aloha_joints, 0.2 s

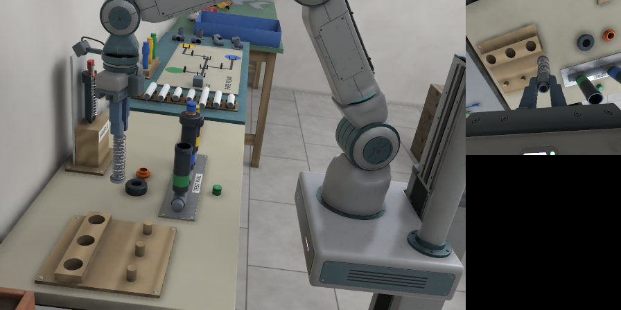R joints -10 26 -1 87 1 67 23, 589 91 1056, 0 1 -100, -24 -97 -1, 18. Torso joints 504. Camera 390 1003 1469, -3 -90 -44, -99 -2 12
[-0.179, 0.452, -0.017, 1.516, 0.016, 1.175, 0.401, 0.16, 0.504]

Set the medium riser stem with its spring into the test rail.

[-0.147, 0.340, -0.026, 1.606, 0.016, 1.202, 0.360, 0.11, 0.504]
